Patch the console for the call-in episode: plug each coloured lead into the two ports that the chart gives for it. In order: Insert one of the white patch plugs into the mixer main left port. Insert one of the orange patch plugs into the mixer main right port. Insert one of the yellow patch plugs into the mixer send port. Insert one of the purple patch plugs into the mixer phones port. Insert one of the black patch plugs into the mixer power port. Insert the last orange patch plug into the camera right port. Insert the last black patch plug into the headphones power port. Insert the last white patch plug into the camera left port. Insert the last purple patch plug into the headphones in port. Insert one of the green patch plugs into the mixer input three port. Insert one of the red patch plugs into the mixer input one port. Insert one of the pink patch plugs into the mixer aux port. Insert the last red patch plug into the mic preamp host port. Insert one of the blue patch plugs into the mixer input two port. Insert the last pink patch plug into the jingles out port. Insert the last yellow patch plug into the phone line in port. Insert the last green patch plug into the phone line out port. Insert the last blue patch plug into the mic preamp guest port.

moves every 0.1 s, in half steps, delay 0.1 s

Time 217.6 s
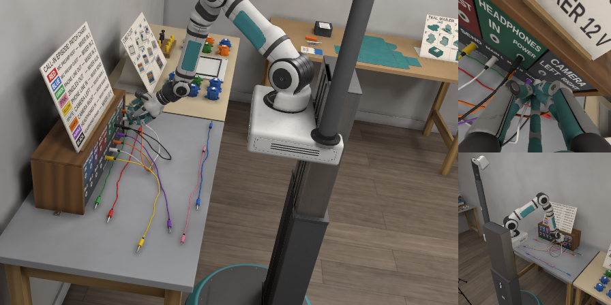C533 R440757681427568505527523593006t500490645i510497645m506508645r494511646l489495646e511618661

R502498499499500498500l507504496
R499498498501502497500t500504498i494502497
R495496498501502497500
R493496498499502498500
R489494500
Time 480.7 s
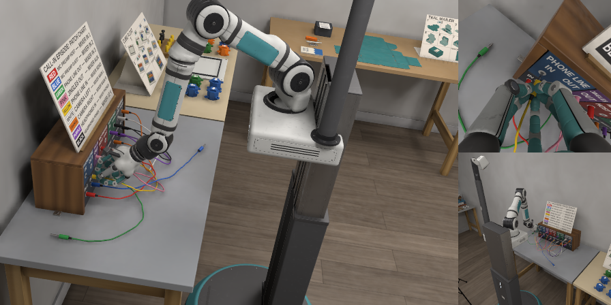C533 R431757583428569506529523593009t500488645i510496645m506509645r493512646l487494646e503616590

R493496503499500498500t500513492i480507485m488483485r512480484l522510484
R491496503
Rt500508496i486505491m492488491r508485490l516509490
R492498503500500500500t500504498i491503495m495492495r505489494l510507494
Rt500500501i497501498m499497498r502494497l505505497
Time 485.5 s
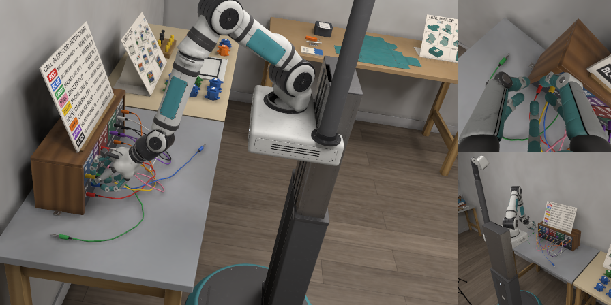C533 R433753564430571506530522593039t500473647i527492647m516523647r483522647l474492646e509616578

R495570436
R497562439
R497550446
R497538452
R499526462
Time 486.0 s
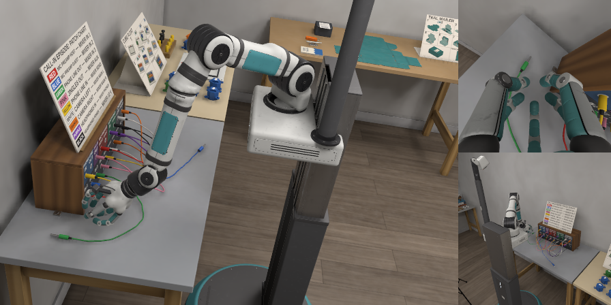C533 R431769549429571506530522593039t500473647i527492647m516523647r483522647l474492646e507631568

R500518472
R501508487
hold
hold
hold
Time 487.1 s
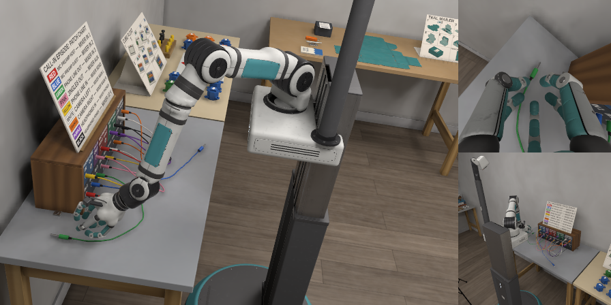C533 R424774543430571507532522592039t500473647i527492647m516523647r483522647l474492646e505639567

R443504506499504496500
R445506506499504496500
R453510505499504498500
R472518504
R486524503
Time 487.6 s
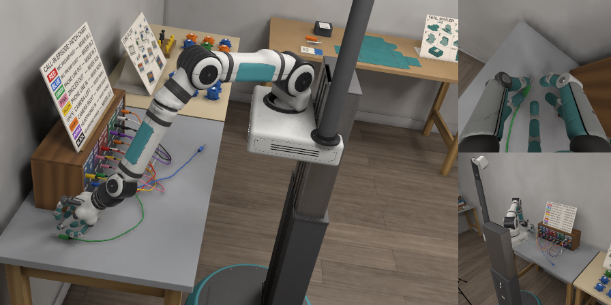C533 R411777544432573509535521591039t500473647i527492647m516523647r483522647l474492646e501646569

R497526503
R501526502
R503524501
R504522500
R503514501
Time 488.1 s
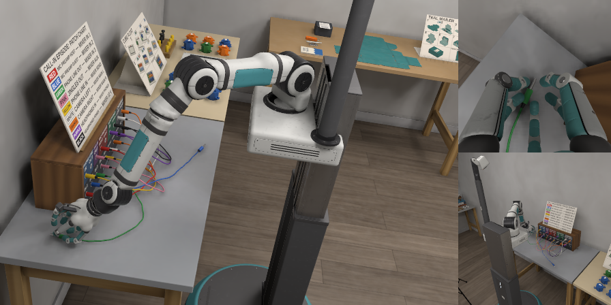C533 R409784544432573510536521591039t500473647i527492647m516523647r483522647l474492646e499654569

R503508501
R503502503
R503500503
Rr500501500
Rl500500501
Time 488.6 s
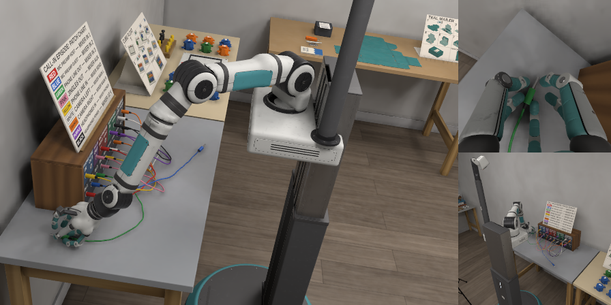C533 R409787544432573509536521591038t500473647i527492647m516523647r484521646l474492646e499656569

Rt500502500i498500500m499499500r501499500l501500501
R505500502500498500500t500505500i495502500m497496500r503496500l504501500
R507502502t500509500i491503500m495493500r505493500l507502500
R507504502500498500500t500511500i489503500m494491500r506491500l509503500
R506504500t500511500i488504500m493490500r507490500l510504500
R505502502t500501499i496501498m498497498r501497498l502502498
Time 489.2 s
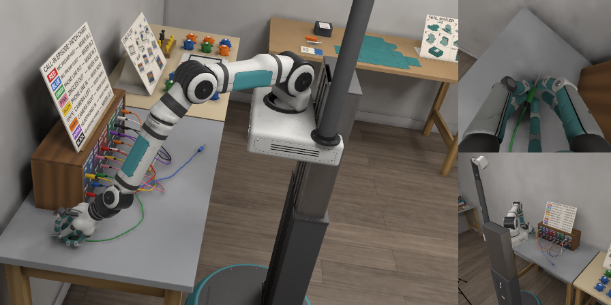C533 R410788544432573509534521591022t500483647i518494647m512516647r490517647l481492647e499656569

R505502502t500505495i489504492m494491492r505489492l510506492
R505502502t500512489i481506483m488484484r510481483l520510483
R504502500t500518486i476508479m485480480r514475478l526513478
Rt500512492i484506487m490486488r510479484l520512485
Rt500511493i485506489
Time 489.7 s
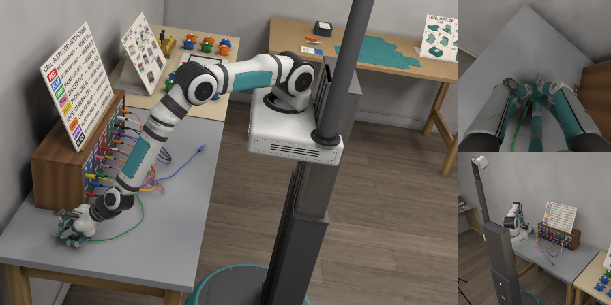C533 R410789544432573509534521591006t500490641i507497640m504507640r496514643l489491642e499657569

Rt500509495i487505491m493489492r508481487l516511488
Rt500506497i491503495m495493495r505485491l512510492
Rt500502499i496502498m499497499r502490495l506508496
Rt500498501i502500501m502502502r499494498l501506499
Rt500497502i503499502m503503503r497496500l499505500
Rt500499501i502500501m502502502r498494499l501505499
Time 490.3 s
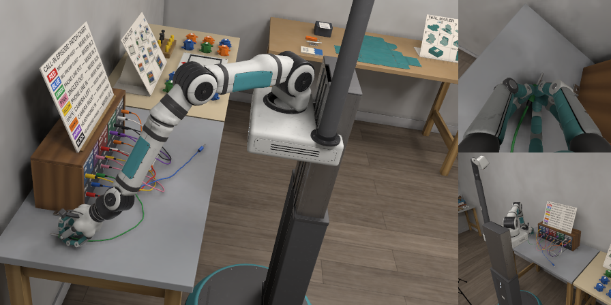C533 R410789544432573509534521591010t500488643i510496642m506509641r495515644l487491644e499657569

Rt500501500i499501500m500499500r500493498l503506498
Rt500503499i497501499m498497499r501491496l505506497
Rt500503499i495502498m497496498r502490496l506507497
Rt500504498i495502497m497495497r503489495l508507496
Rt500503499i496501498m498497498r502491496l506507497
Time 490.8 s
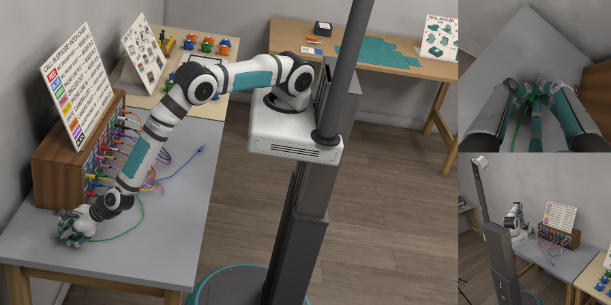C533 R410789544432573509534521591010t500488644i510497643m506509643r494515645l486491644e499657569

R503494503t500498501i503499502m502503502r497497500l499504500
R503490503
R504482500t500498501
R504480500t500502499i498501499m499498499r501493497l505506497
R504486500t500511494i486505491m491488491r509483489l516509490
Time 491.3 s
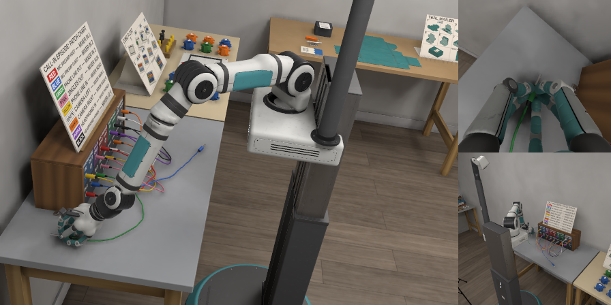C533 R411787544432573508534521591014t500486645i512496644m508511644r493516646l484491645e500655569

R503494503i485505490m491487490r509482488l517510489
Ri488504492m493490492r507484490l514509491
Ri490503494m495492494
Rt500510494i485505490m492488491r508480487l517511488
R505494502t500511493i484505489m491487490r509479486l518511487
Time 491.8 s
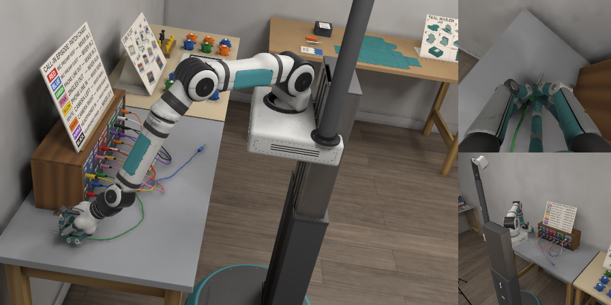C533 R411786544432573509534521591007t500490643i508497642m505508642r496514644l488492644e500654569

R511484502t500512493i483506488m490486489r510478485l519512486
R515470501t500512492i482506487m490485488r510477484l520512485
R523460500t500513491i481506486m489485487r511477483l521512484
R528458500t500514491i480507485m489484486r511476482l522513483
R522470501t500515490i479507484m488483485r512475481l523513482
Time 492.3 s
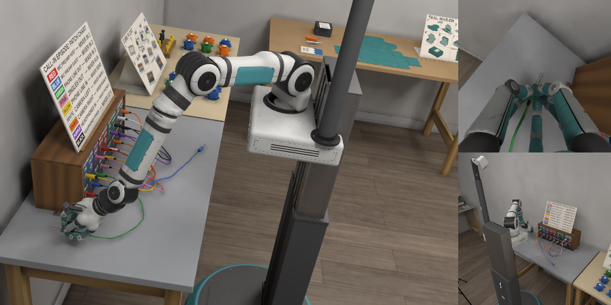C533 R415780544432573508534521592005t500491643i508497642m504507642r496514644l489492644e502646568

Rt500511493i484505488m491486489r509479485l519512486
Rt500507495i489504492m494491493r506483489l513510490
Rt500503498i494502496m497495497r503487494l508508495
Rt500501500i498501499m500499500r500491497l504506498
Rt500500501i499500500m501500501r499493498l502506499
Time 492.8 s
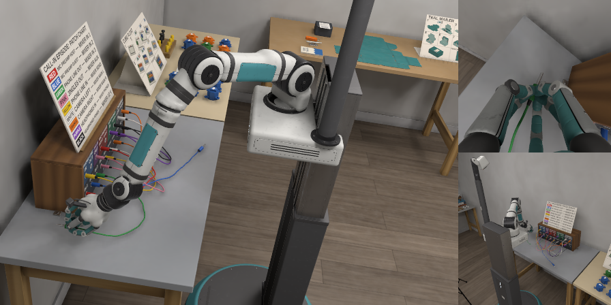C533 R416778543432573509534521591007t500490643i509497643m505507642r496515645l488491644e502644568

Rt500501499i498501499m500499499r500491496l504506497
Rt500503498i495502498m498497498r502489495l507507496
Rt500505498i494502497m497495497r503488494l508507495
Rt500506498i493503496m496494497r504487494l509508494
Rt500506497i492503495m496494496r504486493l510508493
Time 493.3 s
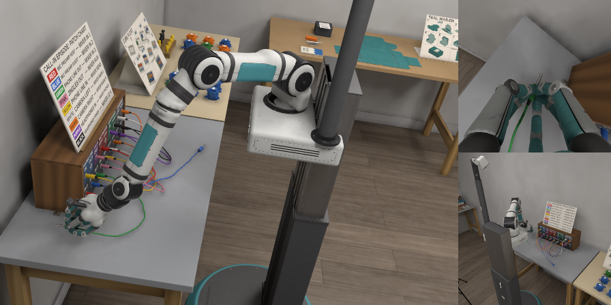C533 R416778543432573509534521591008t500489645i509497644m505508643r495515646l487491645e502644568

Rt500505497i493502496m497495497r503488494l509508494
Rt500499500i501500500m502502501r498494498l501505499
Rm501502501
Rt500499500
hold
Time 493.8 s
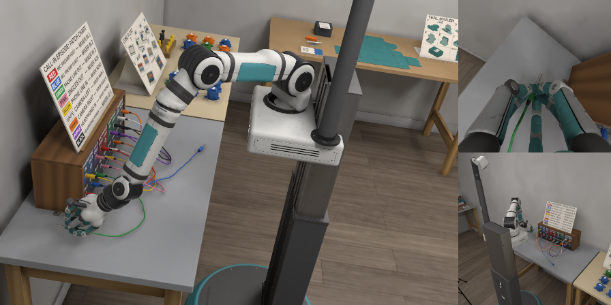C533 R416778543432573509534521591010t500488645i511497644m506510644r494515646l486491646e502644568

hold
Rt500501500i499500500
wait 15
R503512503
R503526503
R501538502
R501538502m500499500
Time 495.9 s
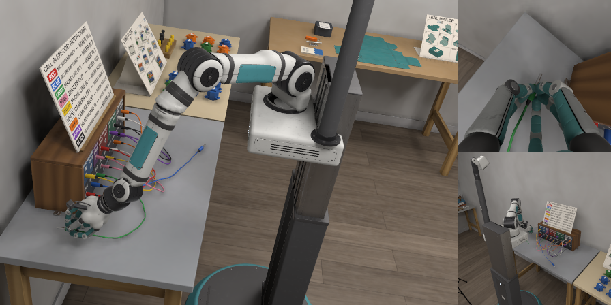C533 R416781544432573509535521591011t500488645i511496645m507510644r494515646l486491646e502647568

R503532501
R503520501
R503510501
R503504503
hold
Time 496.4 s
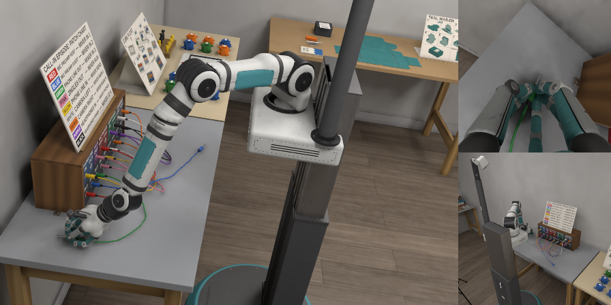C533 R416789543432573509534521591011t500488645i511496645m507510644r494515646l486491646e501654567

hold
R501496502r500494498l503505499
R498494501t500497500i502499500m502502501r498497499l500504499
R496492501500502500500t500490501i509497502m506508502r494503500l494501500
R498492501t500486501i514496502m509512502r491507500l489500500
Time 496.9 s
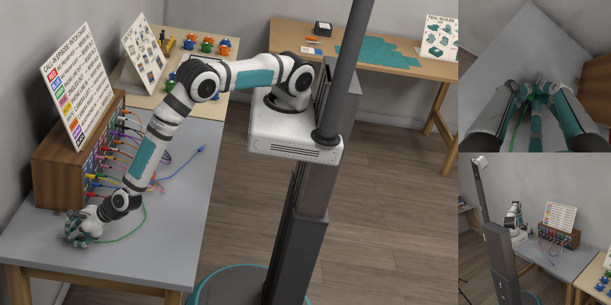C533 R416788543432573509535521591013t500487645i512496645m508510645r493516646l485491646e501654567

R498492501t500488501r491507500l489500500
R499494503500502500500i508497501m505507501r492506501l490500501
R499494503t500497500
R501496502500502500500i502499500l494500501
R501498502500504500500r496503501
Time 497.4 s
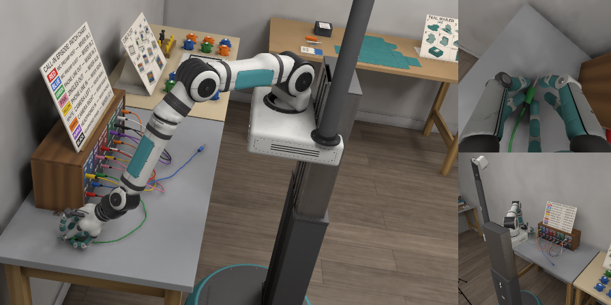C533 R415787543433573510536521591038t500473646i525492647m516522647r484522646l474492646e501654567

R501498502
R501498504500502500500
Rr498502501
Rl498499501
hold
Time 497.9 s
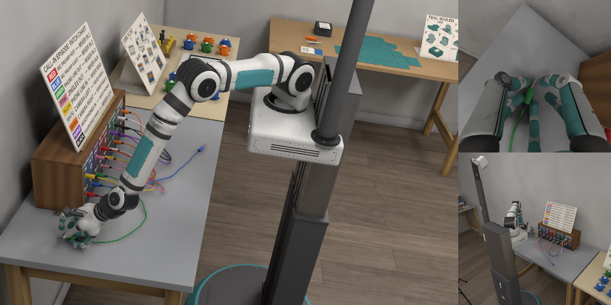C533 R414787544433573511538521590039t500473646i526491647m516522647r483523646l472492646e501654567

R503500501t500501500i498501500m499498500r500501501l499499501
R504504500t500505501i495502500m497495500r503497501l504501501
R508506499t500508500i492503500m495493500r505494500l507502500
R509506501t500510500i490503500m493491500r506491500l509503501
R507506502t500511500i489504500m493490500r506490500l510504500
R505504502t500505500i494502499m496495499r506491500l498501500
R505504502t500505499i494502499m496495499r502494499
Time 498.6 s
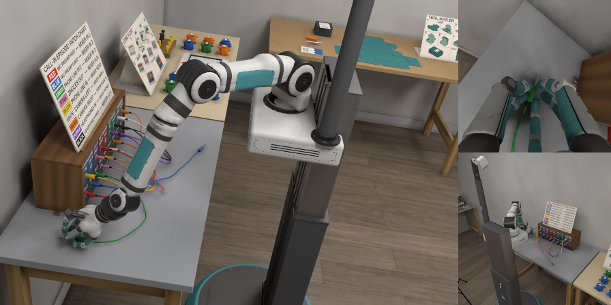C533 R416788543433573511538521590019t500483647i517495647m510513647r490517647l482492647e501655567

Rt500501499i498501499l502504499
R505502502t500507497i490503495m494492495r504490494l510507496
R505502502t500514492i481506487m488483486r510481486l521511489
Rt500521486i472509477m482476476r516472476l529515479
Rt500515490i478507483m487482483r512476482l522513484
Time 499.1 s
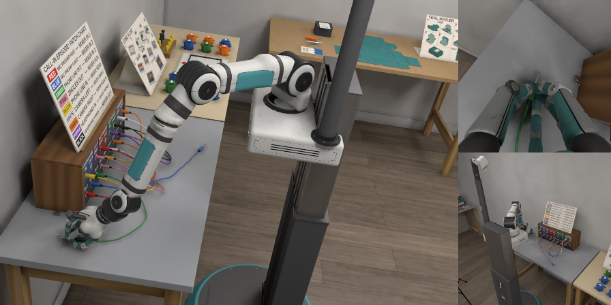C533 R416789543433573511538521590005t500491645i509497645m504506644r496514646l488491645e501655566

Rt500510493i483506488m491487489r508480487l516511489
Rt500509494i484505489l515511490
Rt500508495i486505491m492488491r507482489l513510491
Rt500504498i491503495m495493495r504487493l508509495
Rt500501500i496501498m499497499r500491496l503507498
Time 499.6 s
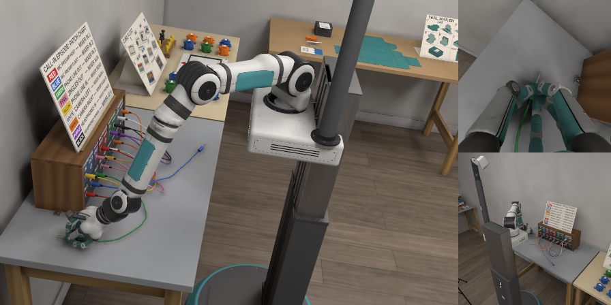C533 R416789543433573511538521590004t500491644i509497644m504506644r496514646l488491645e501655566

hold
Ri495502497r501491496l505507497
Rm498496498
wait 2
R503496501
R503490501
R503484501
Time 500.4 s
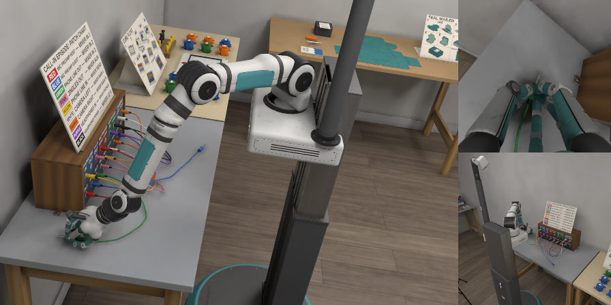C533 R416788543433573511538521590006t500490645i510496645m504507645r495515647l487491646e501655566

R507476502t500504498i493503496m497495497r502489495l507507496
R511470502t500505497i492503495m496494496r503488494l508507495
R517464500i490504495m495493495r504487493l509508494
R523460500i491503495m496494496r503488494l508508495
R528458500t500502499i494502497m498497498r502490496l505507497
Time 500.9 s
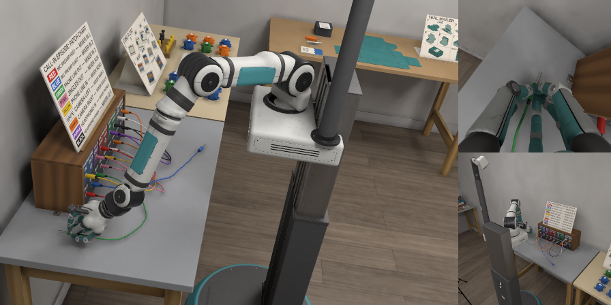C533 R419781543433573511538521590005t500490645i510497645m504506645r495515646l487491646e503646566

R520472501t500500501i498501499m500499500r500493498l502505499
Rt500499500
R503500501500500500500t500501499m499498499r500492497l503506498
Rl504506498
hold
